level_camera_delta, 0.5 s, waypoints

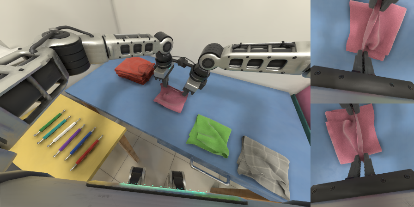R 148 367 357, -12 97 21, 48 -13 87, 10. L 56 367 415, 14 99 6, -49 12 -86, 2. Base. Head 5 52. Camera 1225, 0 79 62, 100 0 0

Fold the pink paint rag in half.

R512532519503500498495 L512532520503500499498 B500500500
